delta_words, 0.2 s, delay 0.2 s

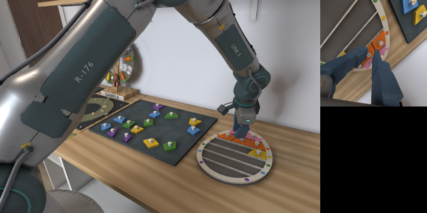R 249 428 660, 5 93 36, 10 -36 93, 17. Base. Camera 496, -3 43 90, 100 7 0

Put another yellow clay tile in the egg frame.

R left 72 down 2 away 98 cw 1 B500500500
